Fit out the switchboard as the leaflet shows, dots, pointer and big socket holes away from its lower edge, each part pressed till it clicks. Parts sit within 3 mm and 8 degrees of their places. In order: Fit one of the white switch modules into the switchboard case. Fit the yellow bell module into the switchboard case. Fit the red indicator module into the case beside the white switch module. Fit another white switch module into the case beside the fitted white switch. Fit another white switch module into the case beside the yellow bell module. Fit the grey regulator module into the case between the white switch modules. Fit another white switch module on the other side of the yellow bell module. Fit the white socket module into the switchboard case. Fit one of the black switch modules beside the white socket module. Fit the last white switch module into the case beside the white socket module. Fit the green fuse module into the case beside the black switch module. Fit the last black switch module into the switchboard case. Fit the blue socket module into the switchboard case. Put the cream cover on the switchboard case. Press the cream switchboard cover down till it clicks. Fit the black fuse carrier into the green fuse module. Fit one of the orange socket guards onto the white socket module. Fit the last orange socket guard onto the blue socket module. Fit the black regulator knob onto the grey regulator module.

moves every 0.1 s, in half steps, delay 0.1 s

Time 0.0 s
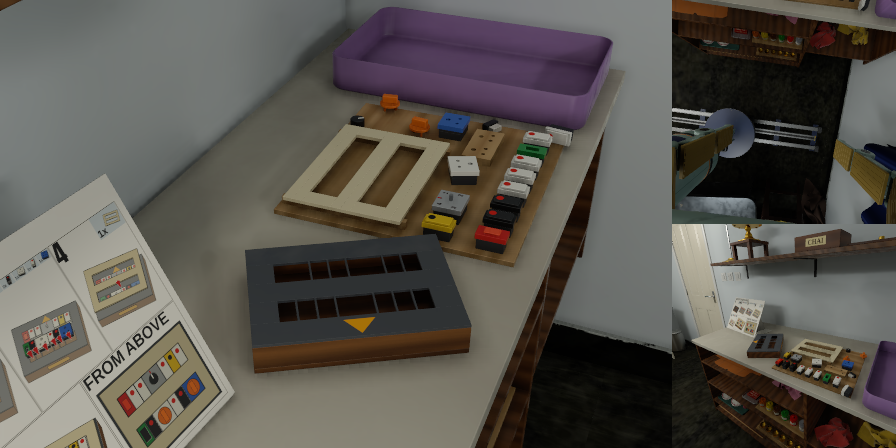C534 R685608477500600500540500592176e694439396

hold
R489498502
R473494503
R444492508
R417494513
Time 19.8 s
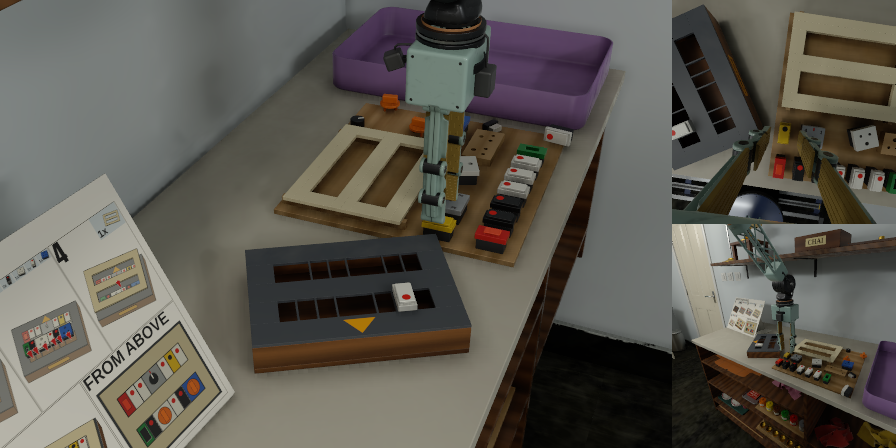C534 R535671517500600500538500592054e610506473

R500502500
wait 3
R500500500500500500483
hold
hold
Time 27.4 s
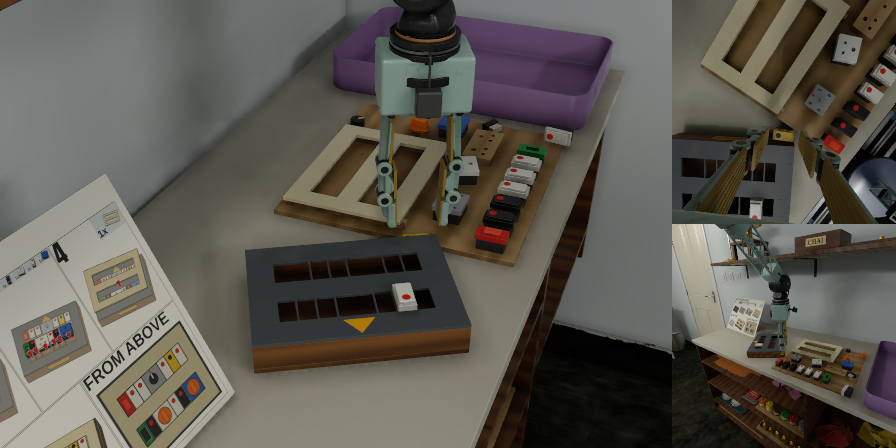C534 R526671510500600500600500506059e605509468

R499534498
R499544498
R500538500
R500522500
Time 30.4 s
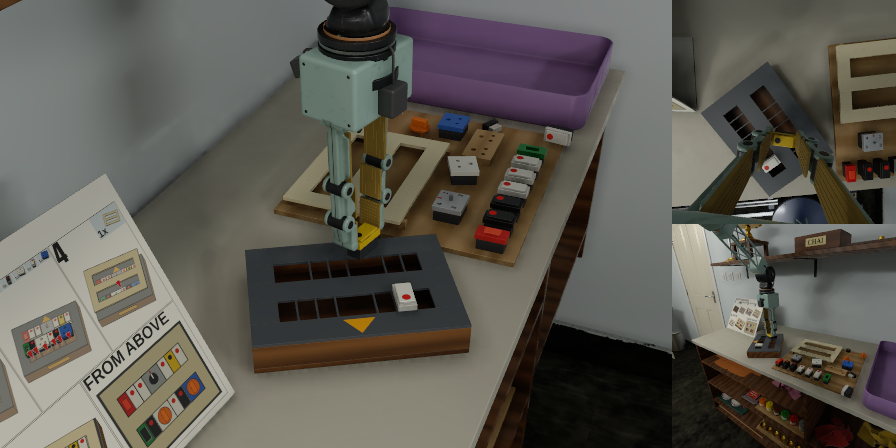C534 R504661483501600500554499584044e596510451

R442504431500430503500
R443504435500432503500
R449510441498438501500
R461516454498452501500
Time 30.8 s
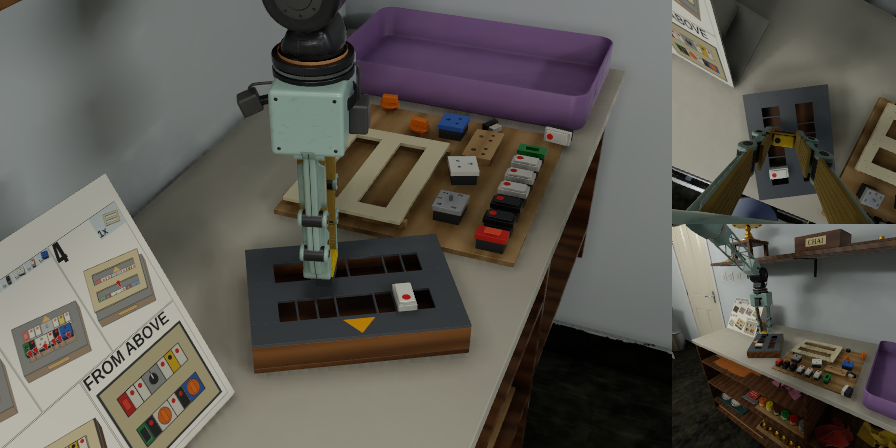C534 R492661469501600501507499600044e590516442

R472518469498468504500
R487518485498484504500
R495516496
R501512502
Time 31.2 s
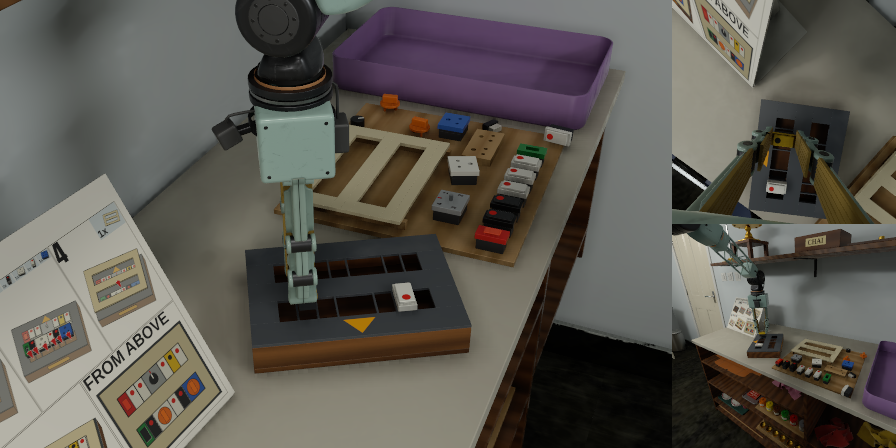C534 R487665463500600500487500599044e586522438

R501506502
R500502500500500500500
R500500500
hold
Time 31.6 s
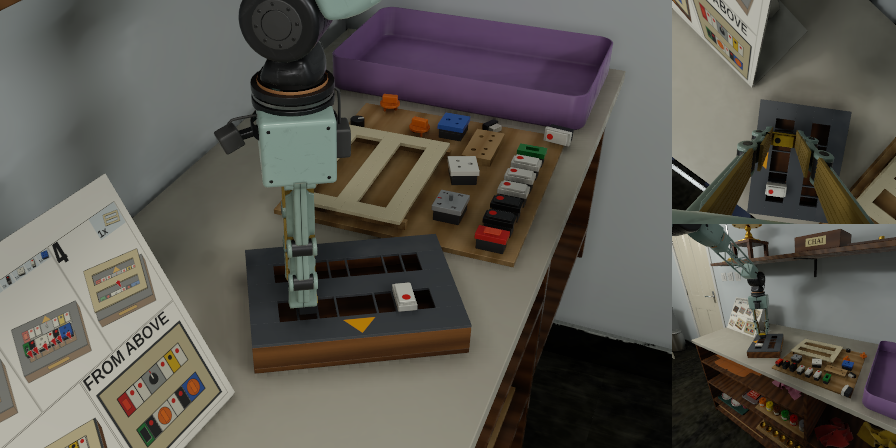C534 R487666463500600500487500599044e586522439

R500502500
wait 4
R500504500
R502508499501500502500
R502512499
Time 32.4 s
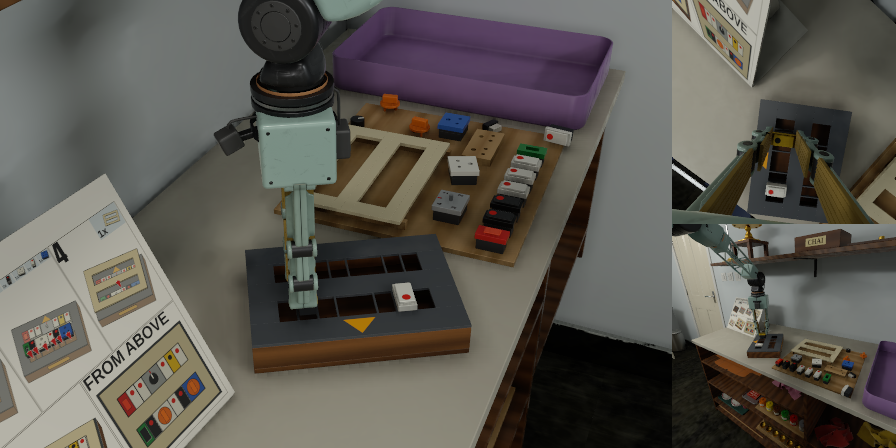C534 R487667463500600500487500599044e586523439

R502512499
R500512500
R500512500
R500512500
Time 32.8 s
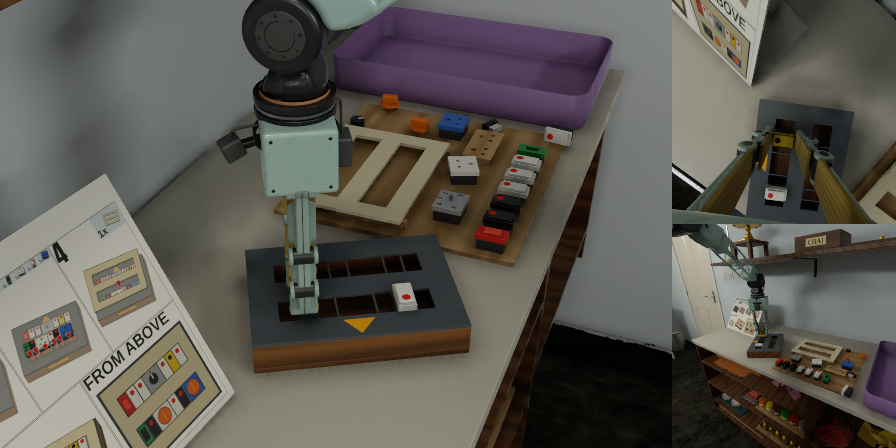C534 R487669463499600501487499599044e586523438

R500512500
R500516500
R500516500
R500514500
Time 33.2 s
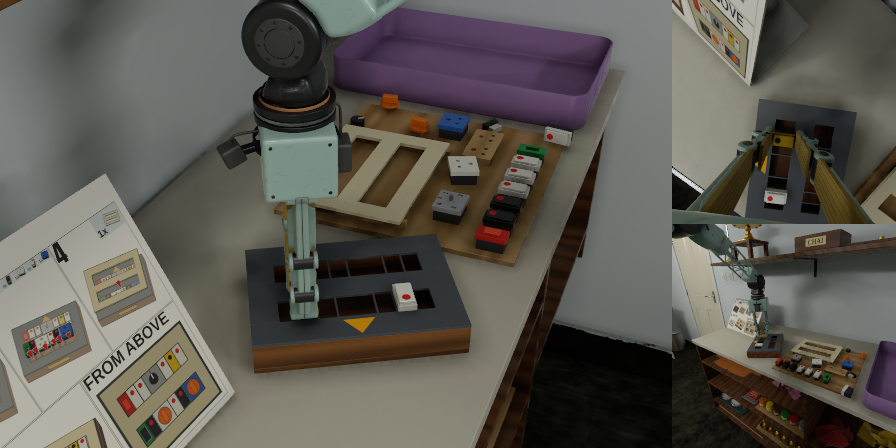C534 R487671463499600500487499599044e585525439

R500518500
R500520500
R500524500
R500520500
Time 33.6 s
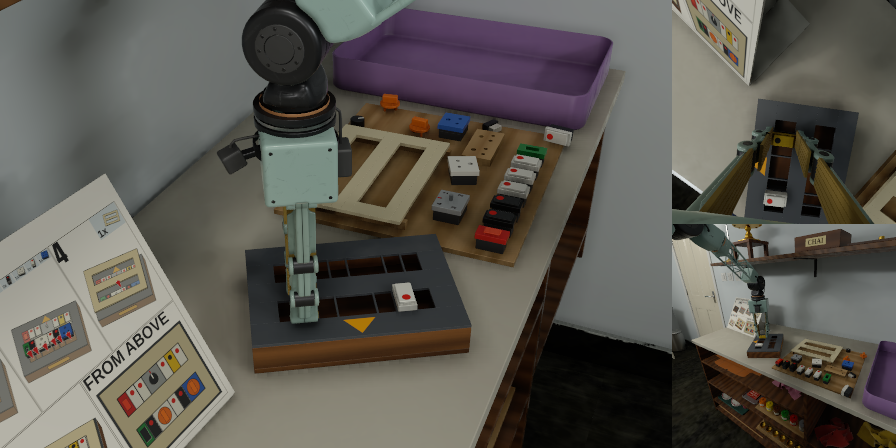C534 R487673463499600500487499599045e584526439

R500526500
R500530500
R500534500
hold
R498502501
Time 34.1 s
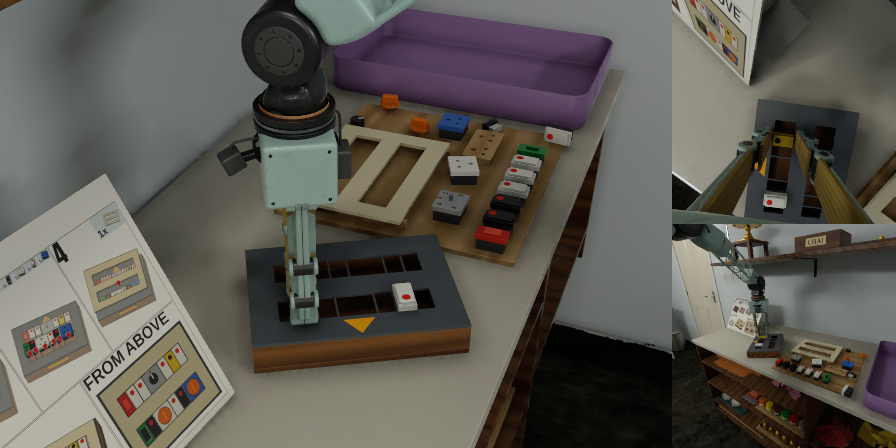C534 R487673463499600500487499599045e584526439

hold
hold
R500502500
hold
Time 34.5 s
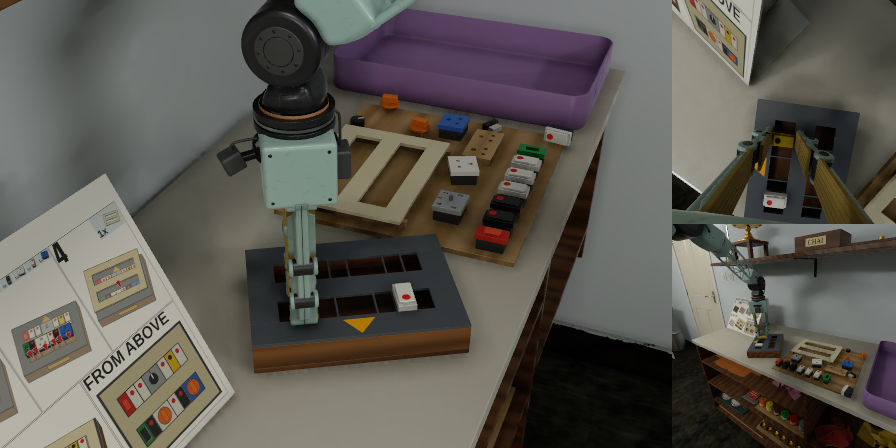C534 R487673463500600500487500599044e584526439

hold
R500502500500500500514
hold
hold
hold
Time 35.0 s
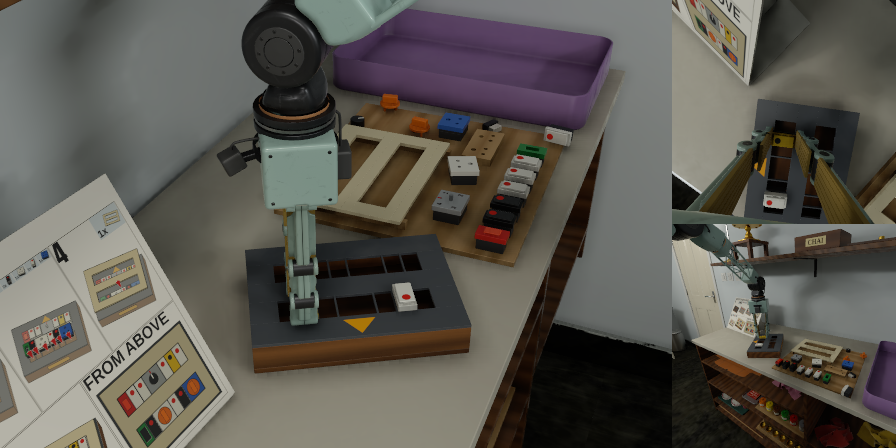C534 R487673463499600500487500599050e584526439

hold
hold
R501498502
R501496502
R504488502
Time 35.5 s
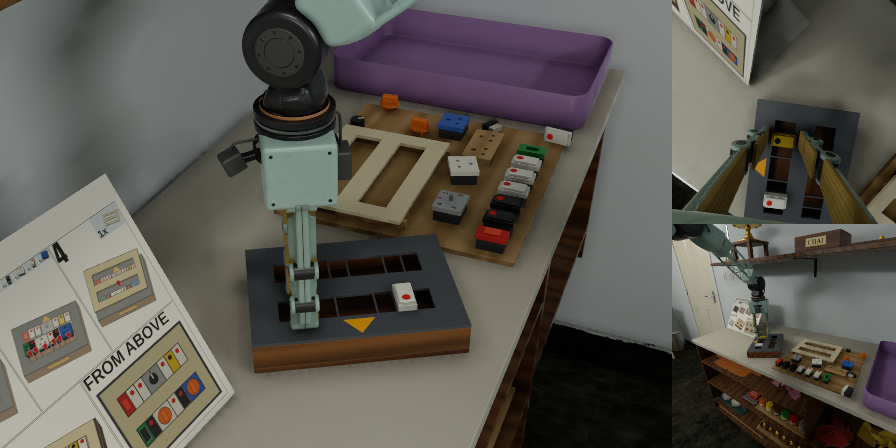C534 R487673463499600500487499599059e584526439

R505478504498502501500
R519464513498514501500
R541456529500534500500
R565458544500552500500
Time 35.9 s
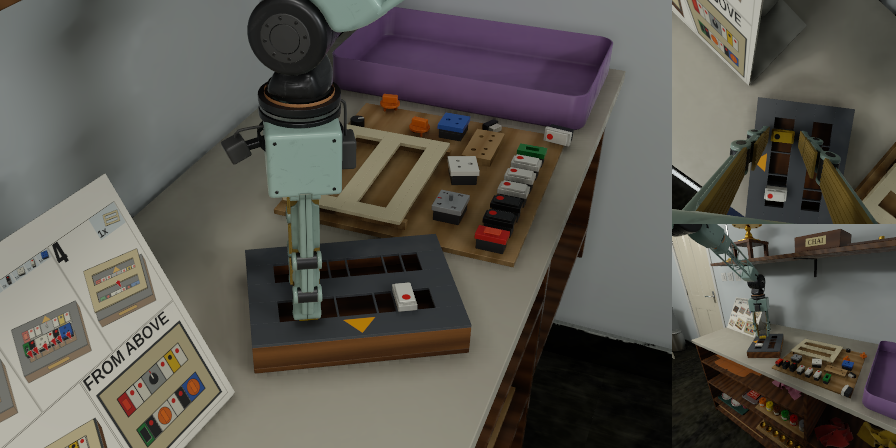C534 R489669465499600500490500600059e587522439

R576468553499564498500
R581482557499570498500
R579490556498572497500
R580496555498572497500
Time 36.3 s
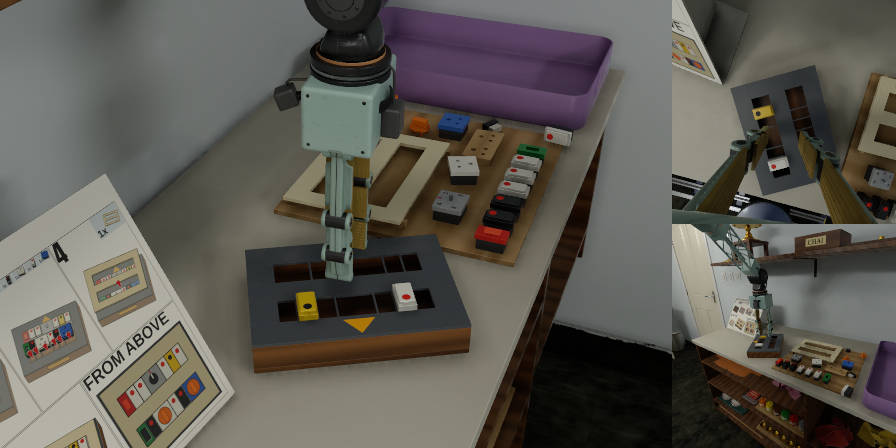C534 R503662475498600501533500594059e596508445

R579500556499570496500
R580502555500570497500
R578504555500570497500
R579508556499572496500
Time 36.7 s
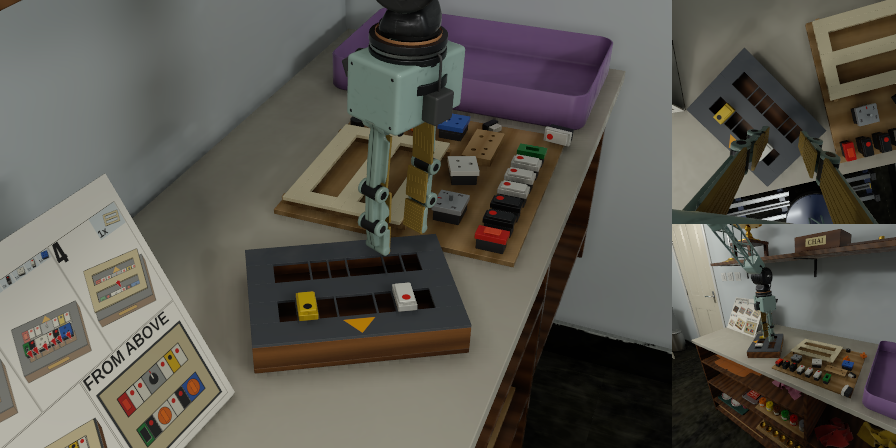C534 R520662486498600500575501566059e604500453

R578510555499570496500
R578512555500570497500
R579512554500570497500
R576514553500568497500
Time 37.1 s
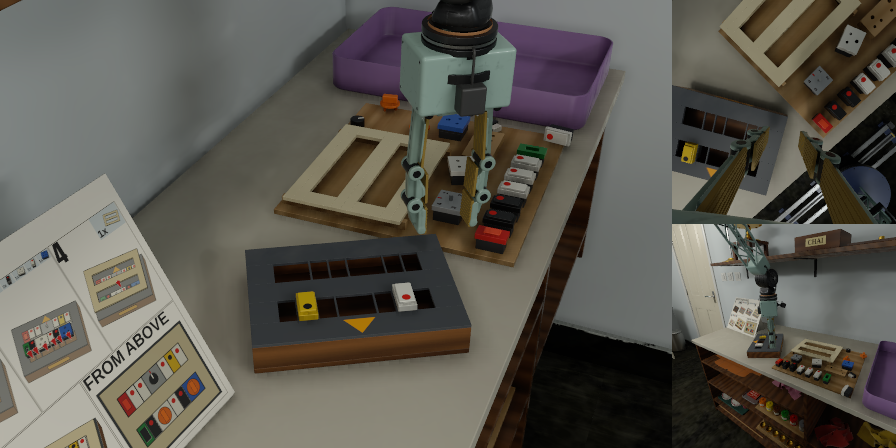C534 R536664498499600500598501519059e611495461

R572520551500566497500
R561522542500556497500
R544522530500540497500
R529520519500524497500
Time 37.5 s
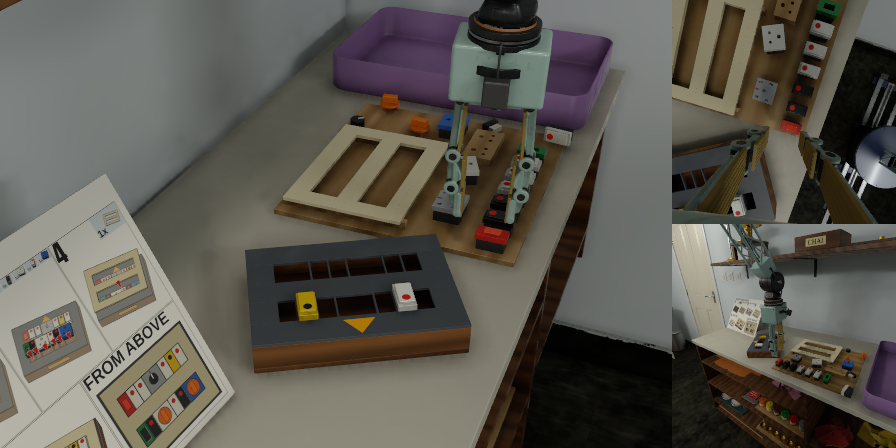C534 R551668508499600500596501473059e617493469

R512520509500510497500
R501516502
R499512498502500499500
R500504500
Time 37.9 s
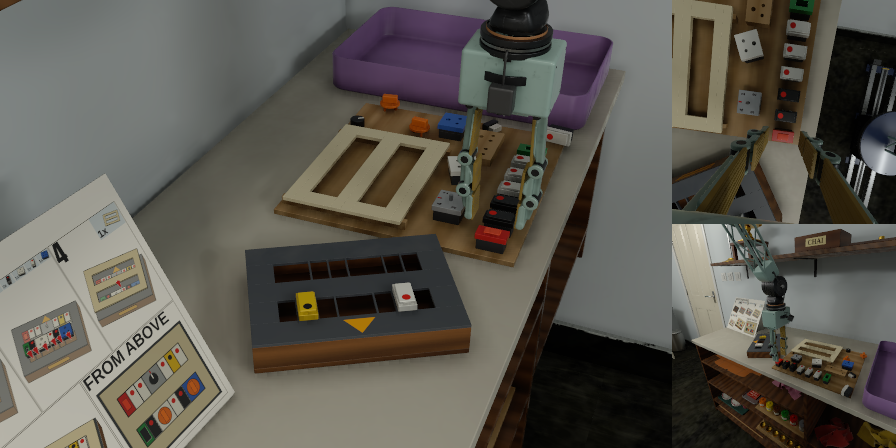C534 R555672510500600500593500462059e617495472

hold
hold
hold
R498510501
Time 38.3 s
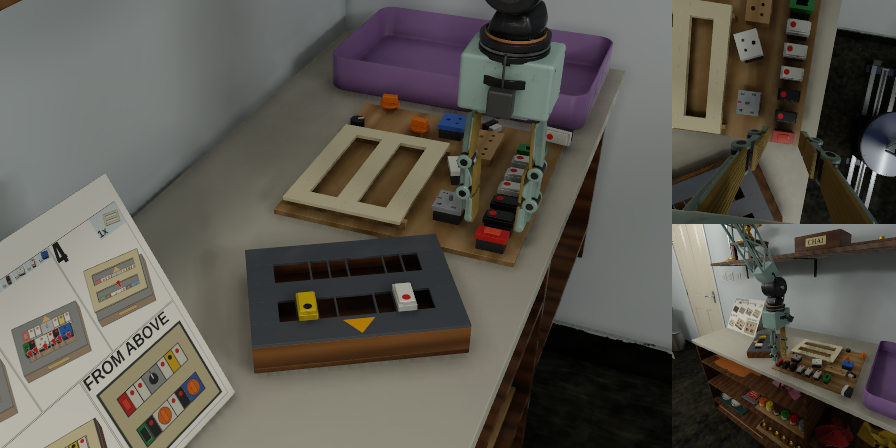C534 R555672510500600501592500462059e617495472

R498522501
R500528503
R501524502
R500514500
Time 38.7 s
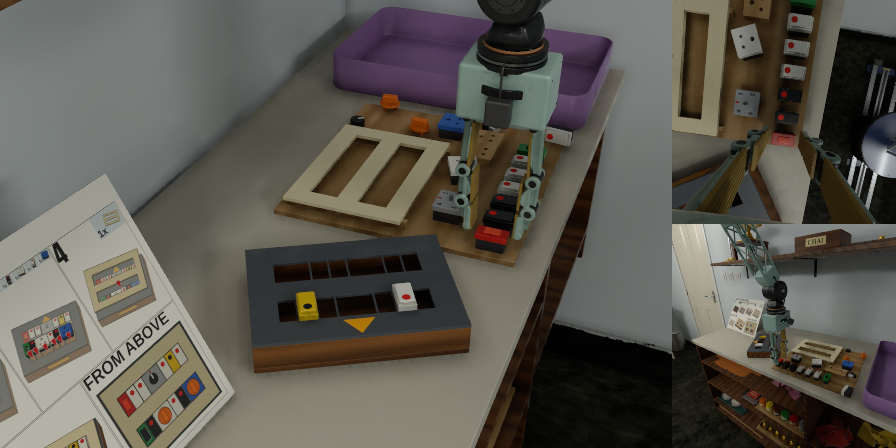C534 R554676511500600500593500462059e616498473

hold
hold
hold
R500500500500500500477
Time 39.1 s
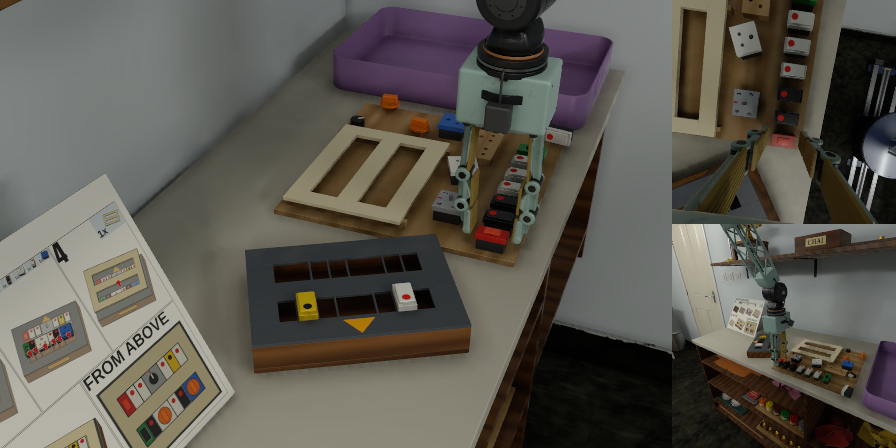C534 R554678511500600501592500462059e615499473

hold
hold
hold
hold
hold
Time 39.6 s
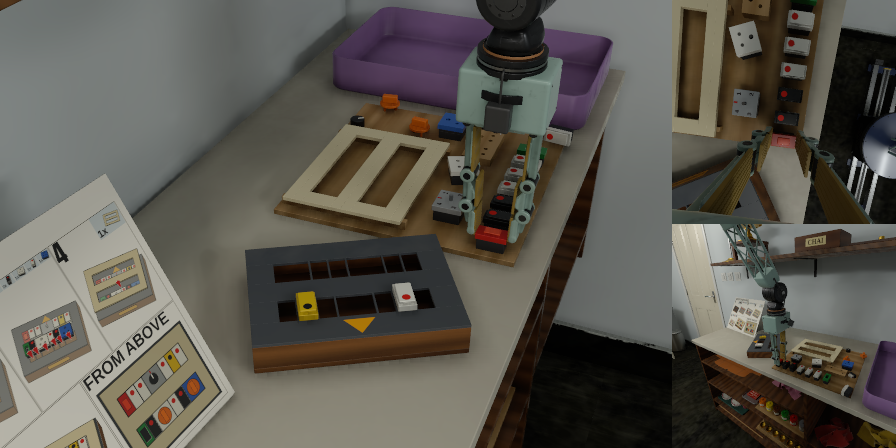C534 R554678511500600501592500462045e615499473

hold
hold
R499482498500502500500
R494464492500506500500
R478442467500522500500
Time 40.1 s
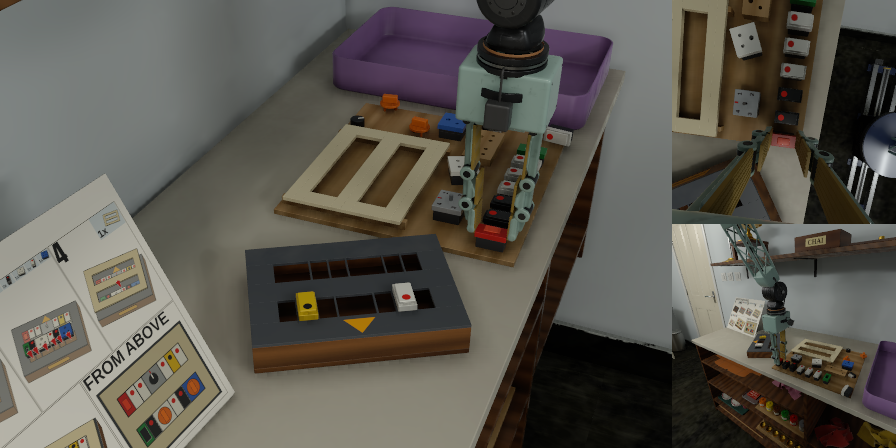C534 R554676511500600501592501461044e615498473

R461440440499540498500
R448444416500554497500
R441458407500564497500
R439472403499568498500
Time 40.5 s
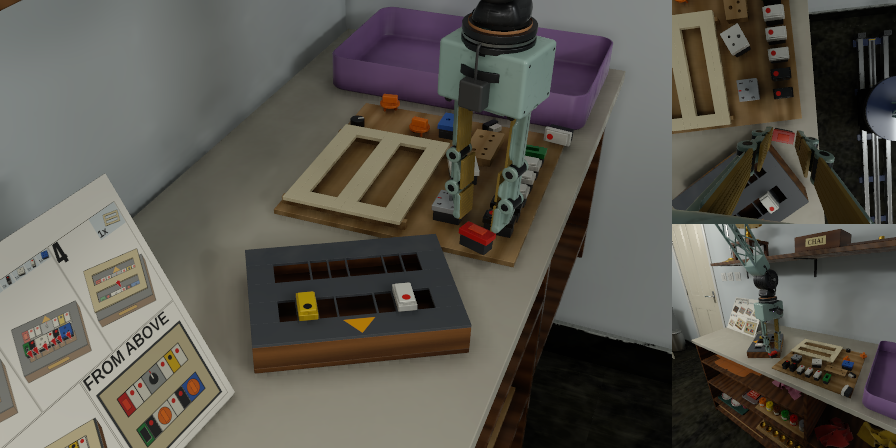C534 R546664497500600501576501435041e616491463

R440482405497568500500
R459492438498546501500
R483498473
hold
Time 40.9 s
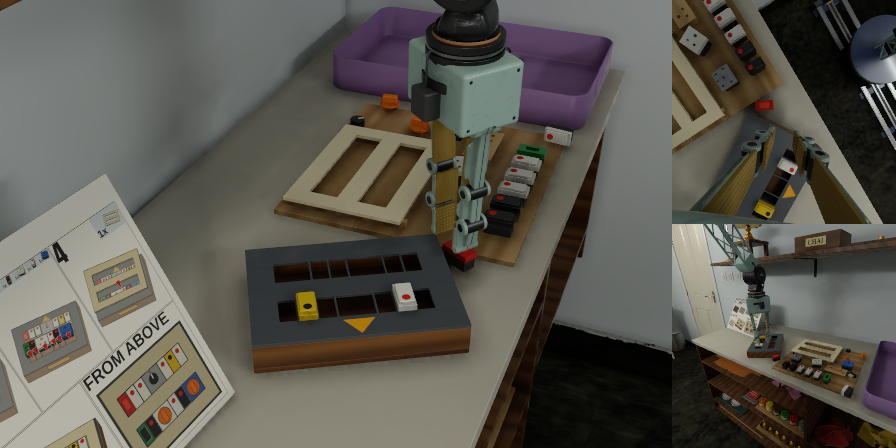C534 R536660481502600502545501411036e610490450

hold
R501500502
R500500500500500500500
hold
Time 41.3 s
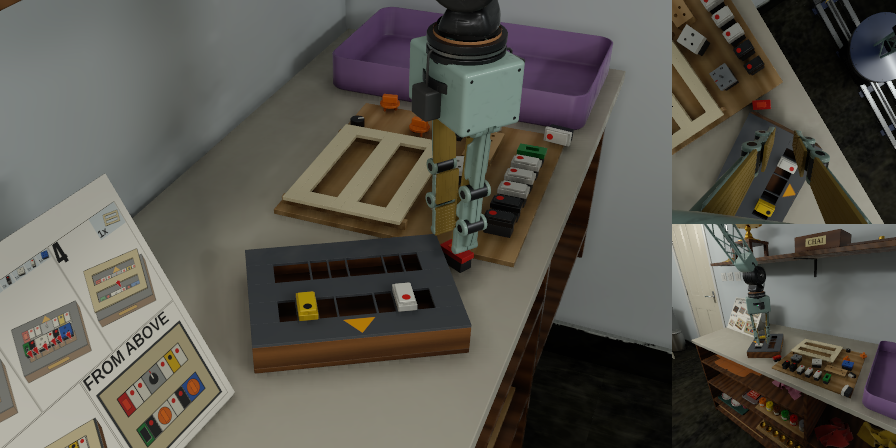C534 R536660482501600501545500411036e610490450

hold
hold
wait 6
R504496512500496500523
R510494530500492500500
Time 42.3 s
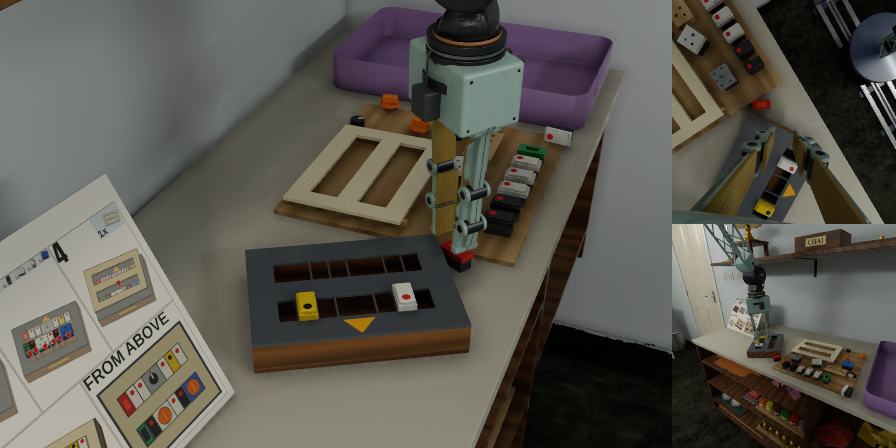C534 R536660482501600501545501411036e610490450

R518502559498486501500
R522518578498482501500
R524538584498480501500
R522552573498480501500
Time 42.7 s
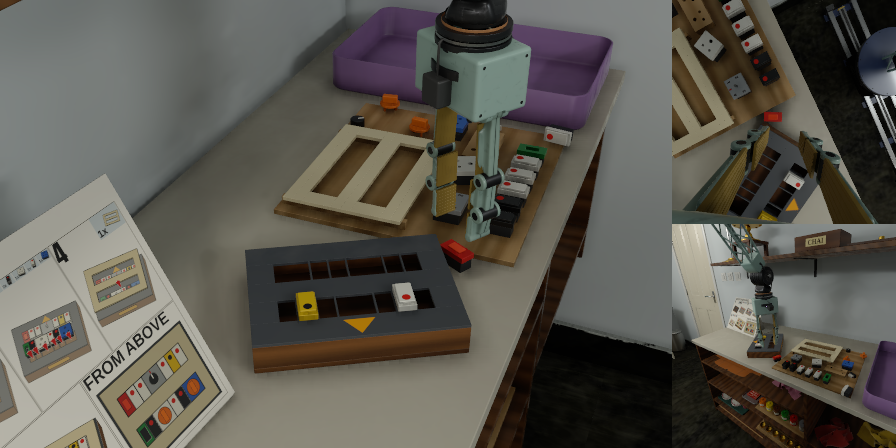C534 R540662494501600500555500416059e612491457

R516554548
R508546524501494502500
R502530506
R500518500
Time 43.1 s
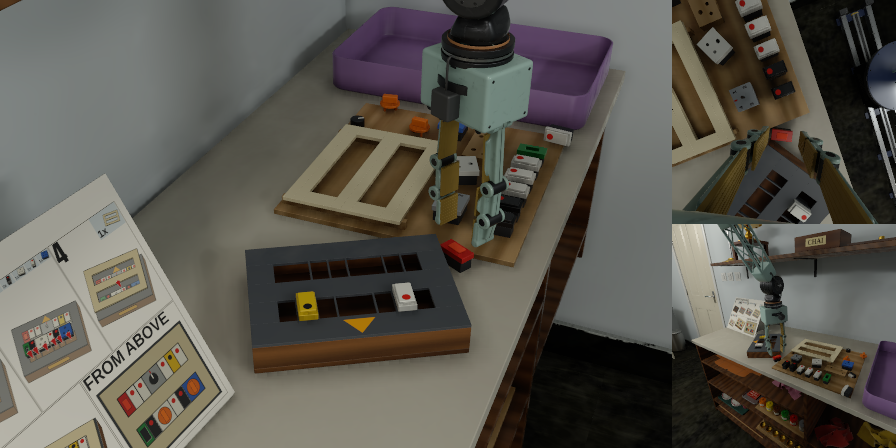C534 R542672503500600499562499421059e611499466

R499510498
R502504499
hold
R500502500
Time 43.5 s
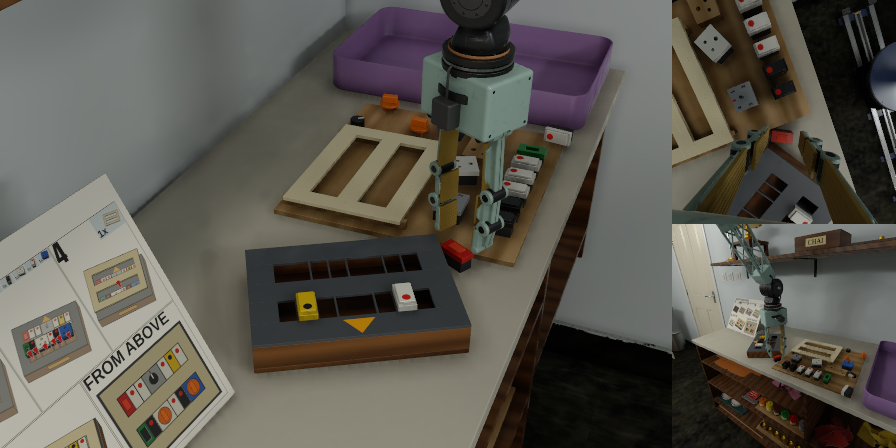C534 R542674503500600500561500421059e610500467

hold
hold
R496510501
R493520500
R494528499
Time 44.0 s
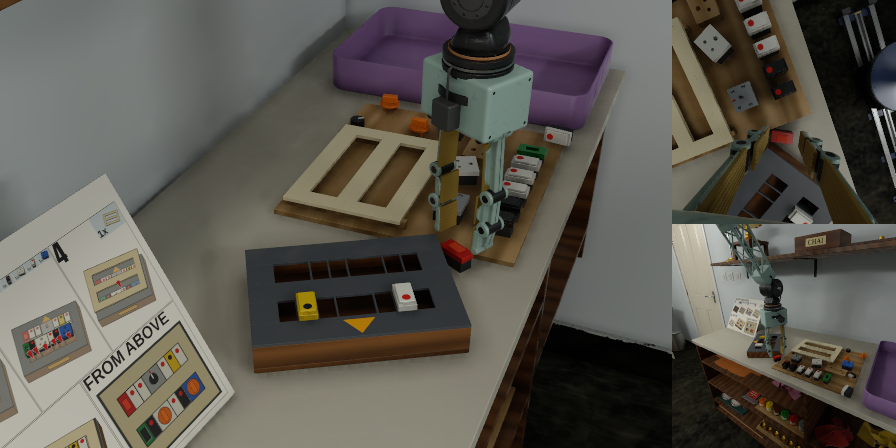C534 R542675503500600500561500421059e610501467

R497524500
R500514500
hold
hold
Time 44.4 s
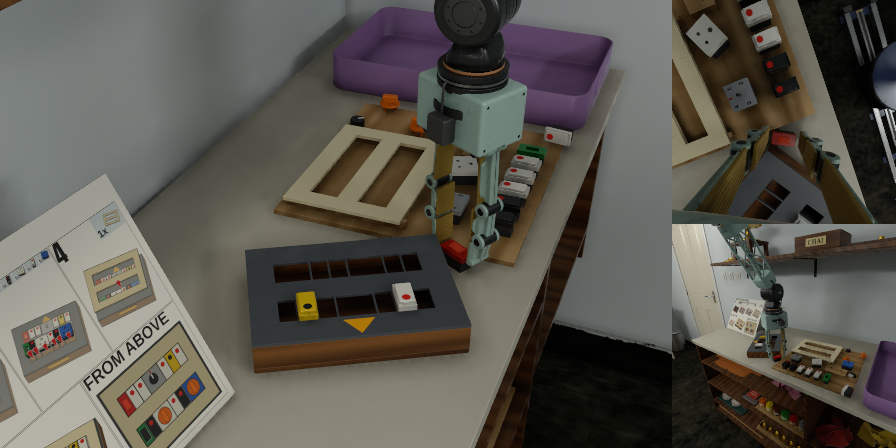C534 R541680503500600500561500421059e608504468

hold
R500502500500500500477
R500500500
hold
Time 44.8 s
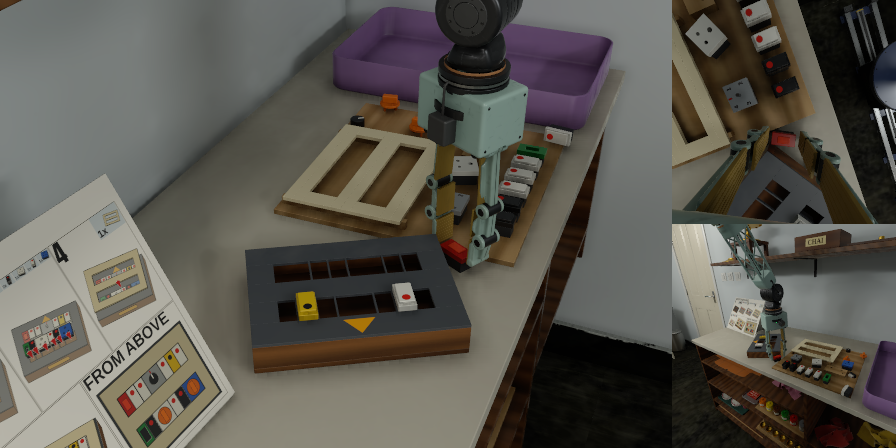C534 R541680503500600500561500421059e608504468

hold
hold
hold
hold
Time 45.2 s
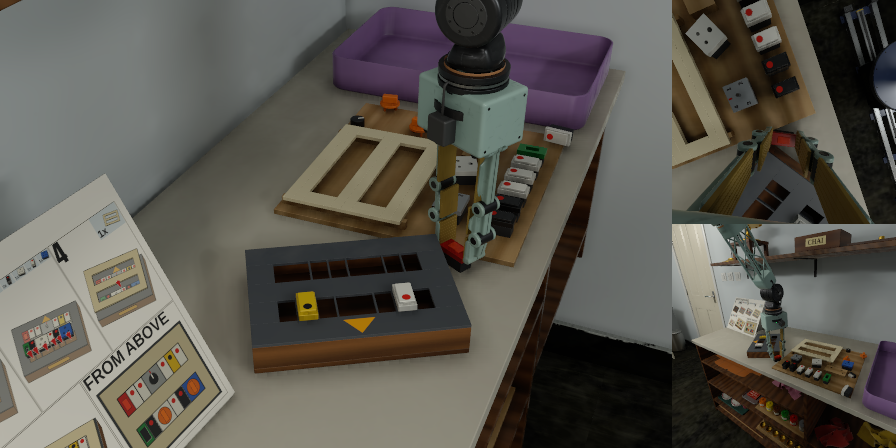C534 R541680503500600500561500421044e608504468

hold
R500486500
R502470499
R514458489
R525456474499504498500
R520446446499516498500
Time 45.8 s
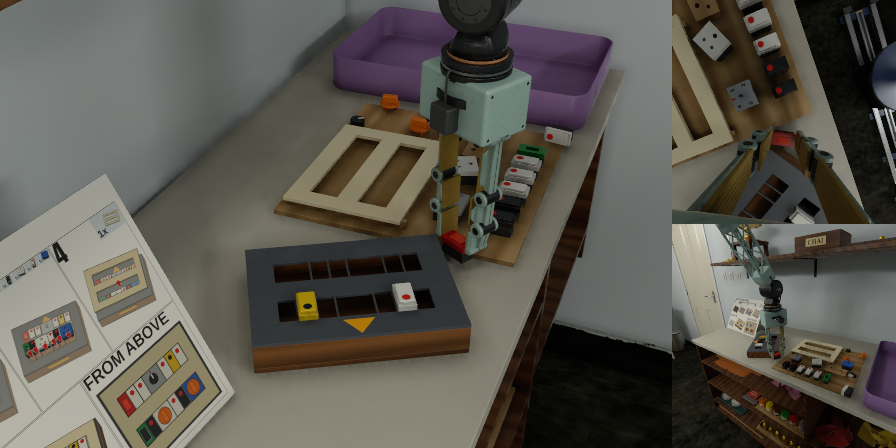C534 R542675502499600500561500421044e610500466

R502436422499528498500
R470444403500540497500
R445458399499546496500
R430478402496546495500
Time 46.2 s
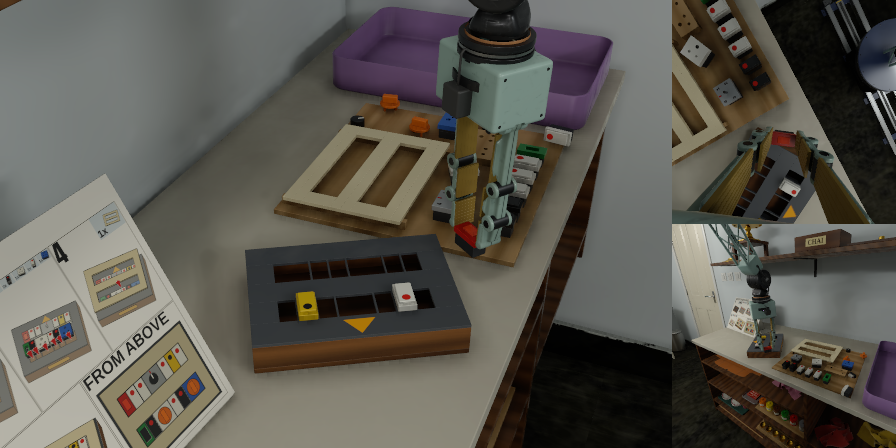C534 R543663488498600501546502411044e614489455

R428490416497542500500
R442506438498532501500
R462516461498522501500
R481520481
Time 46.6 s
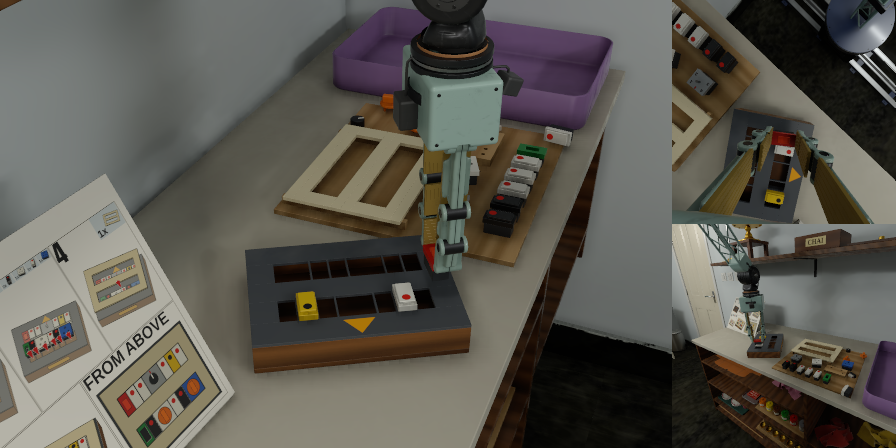C534 R530660471501600501518501402044e607491443

R494518495
R498512501
R501508502
hold
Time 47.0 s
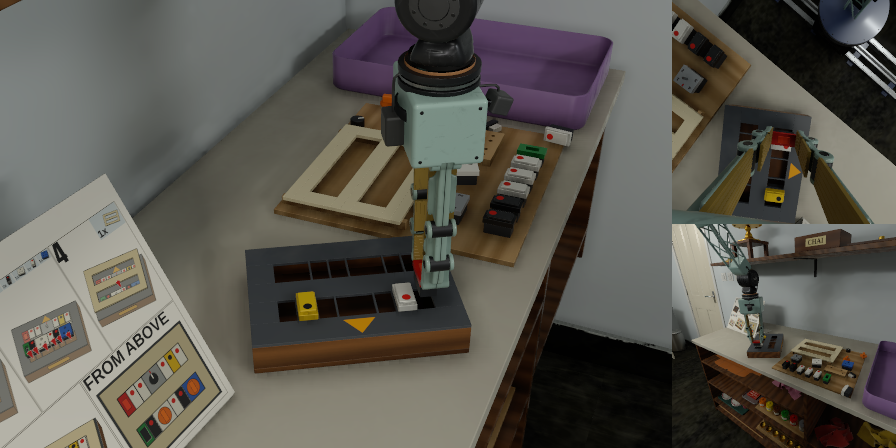C534 R527664468501600500513500401044e605494443

hold
hold
hold
R500502500
hold
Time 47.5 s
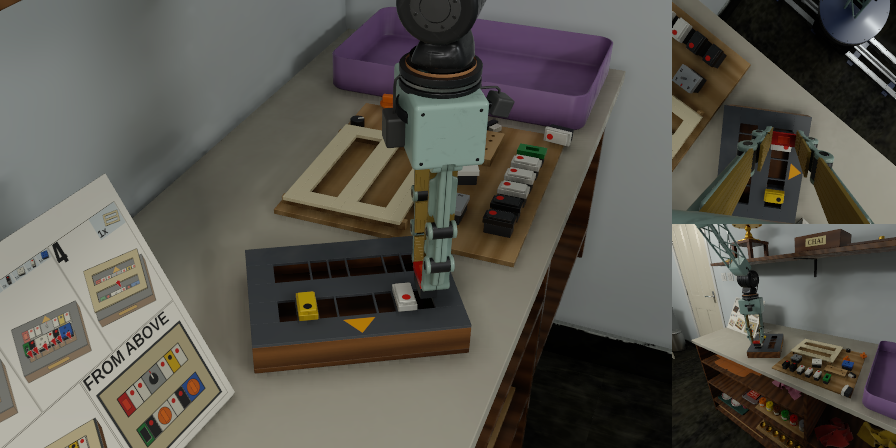C534 R527664468501600500514500401044e604494443

hold
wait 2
R500502503500502503500
R501504504499502506500
R501506504499500506500
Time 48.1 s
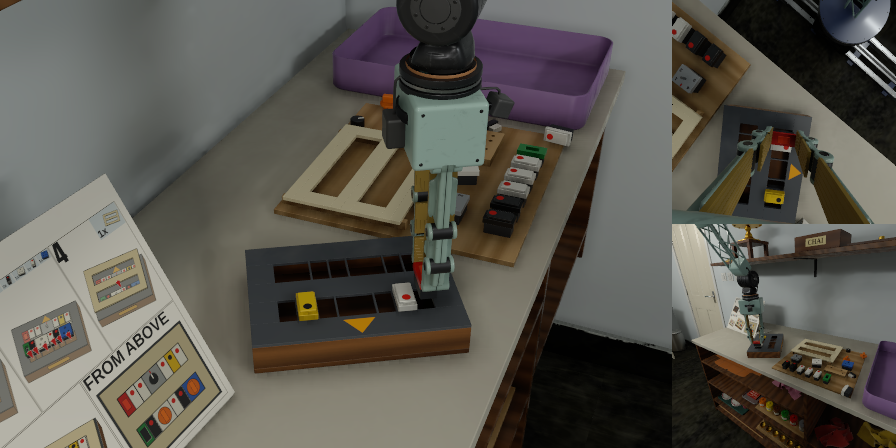C534 R527665469500600500513500401044e604494443

R501508502
R500510500
R500510500
R500510500
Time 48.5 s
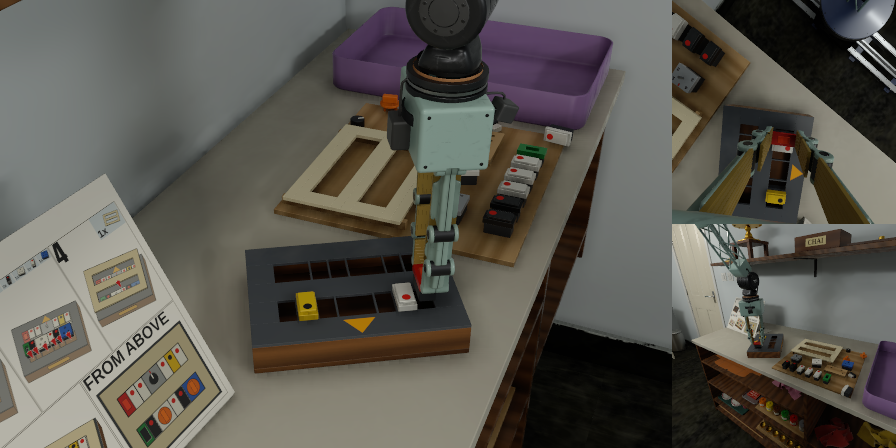C534 R527666469498600500513500401044e605494444

R500510500
R500510500
R500508500
R500510500
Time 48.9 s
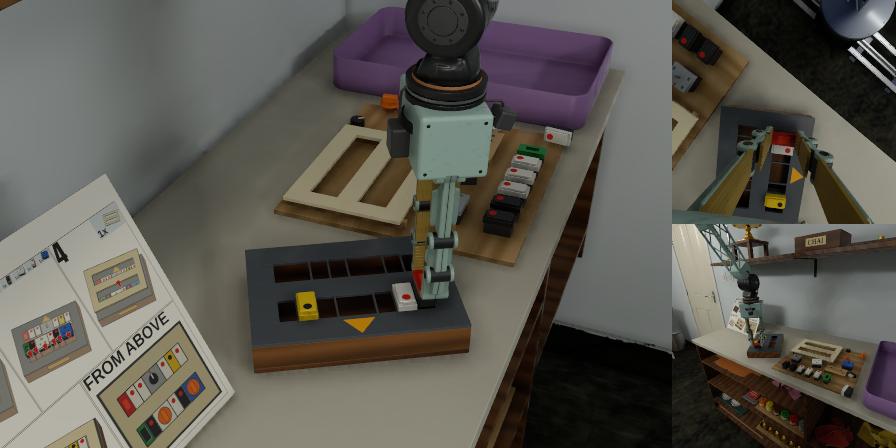C534 R527668469498600500513500401044e604496444

R500512500
R500516500
R501518502
R501514502
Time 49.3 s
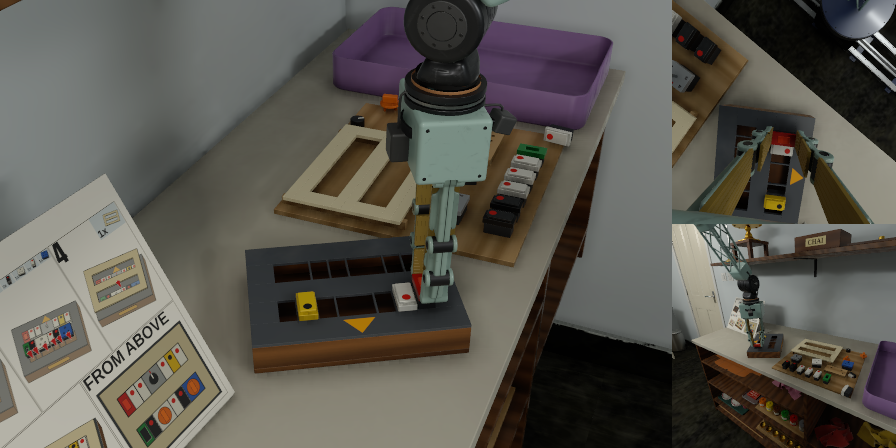C534 R527670469498600500513500401044e603497444

R501514502
R501514502
R501514502
hold
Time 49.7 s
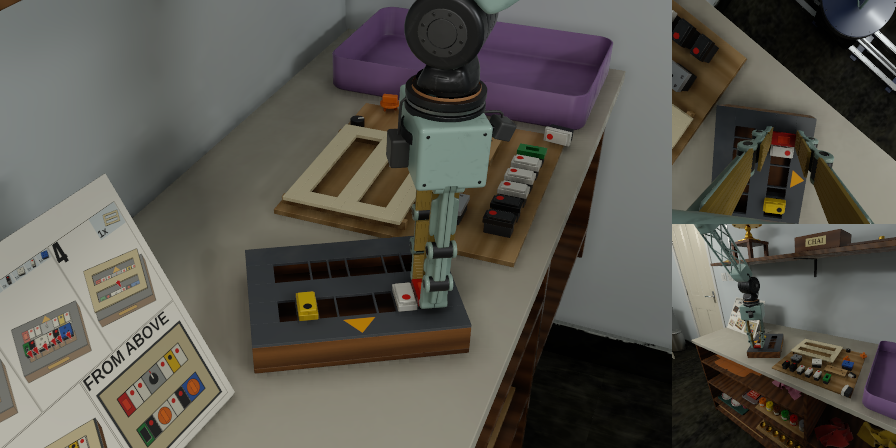C534 R527672469497600499513500401044e602498445

hold
hold
R501496502
R501480502
R501466502
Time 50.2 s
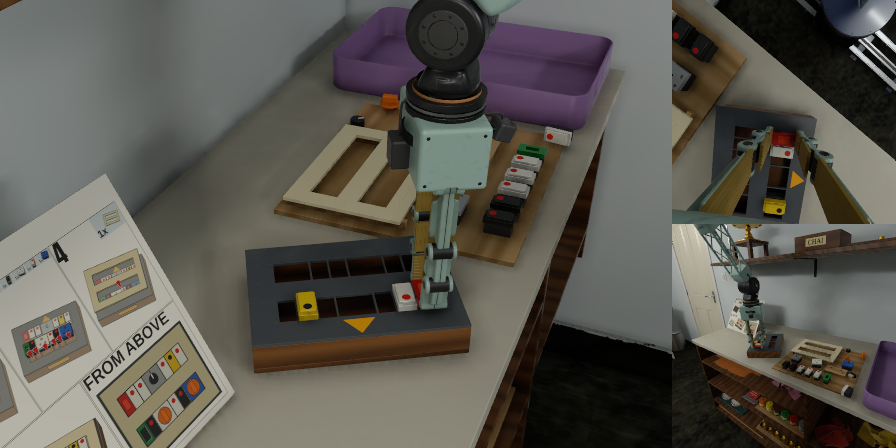C534 R527672469497600500513500401044e603498445

R501462502
R501474502
hold
hold
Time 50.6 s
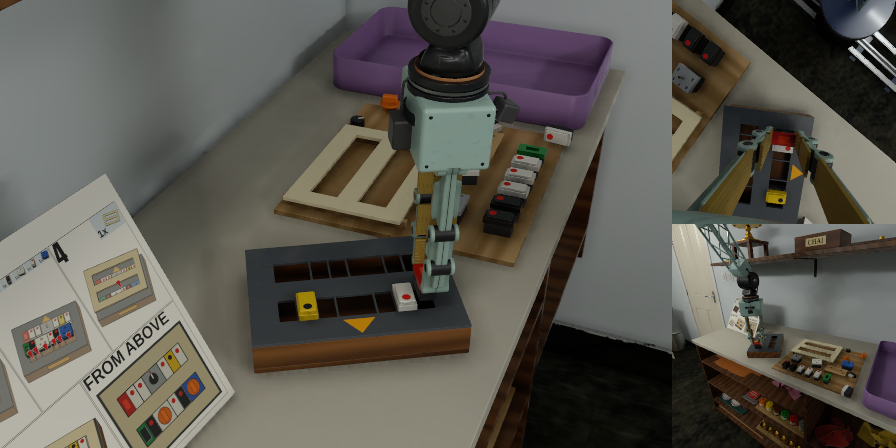C534 R527665469497600500513500401044e605494444

hold
hold
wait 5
R500504500
R499508498499500498500
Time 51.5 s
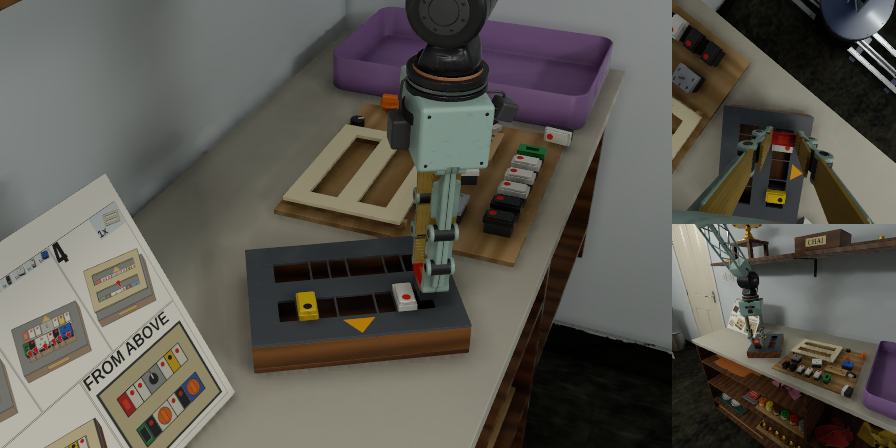C534 R527666469498600500513500401044e605494444

R499510498
R500510500
R498510501
R498510501
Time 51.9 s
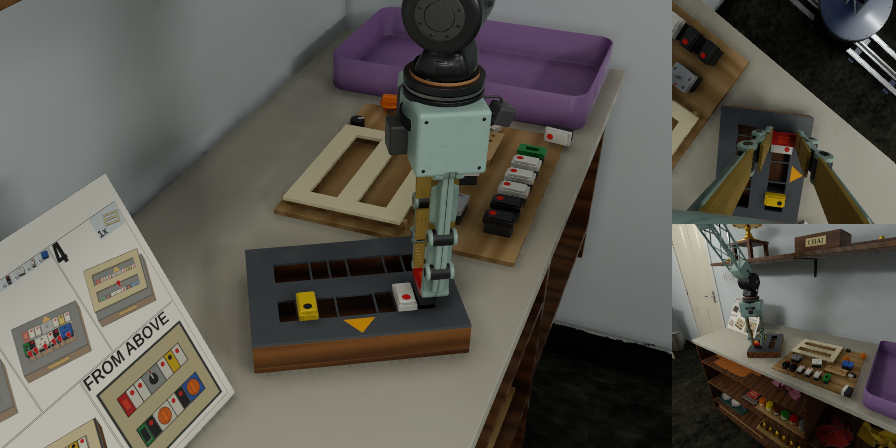C534 R527667469499600499513499401044e604496444

R500510500
R500510500
R500514500
R500512500
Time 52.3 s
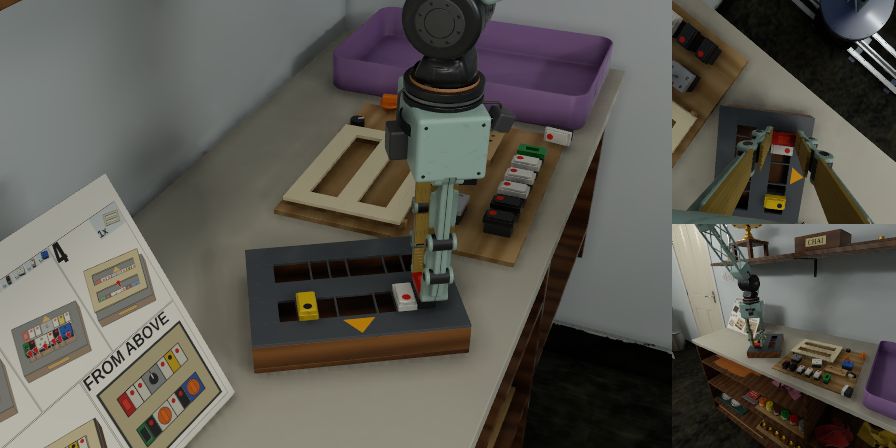C534 R527669469498600499513500401044e603497445

R500512500
R500516500
R500516500
R501512502
